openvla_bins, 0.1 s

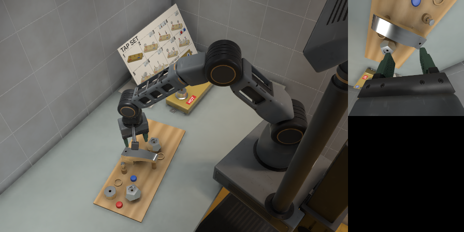R -140 83 1204, 0 65 76, -95 25 -21, 60. Base. Camera 1938, 0 -65 -76

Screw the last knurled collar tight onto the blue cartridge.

117 144 116 127 108 105 163 128 128 128
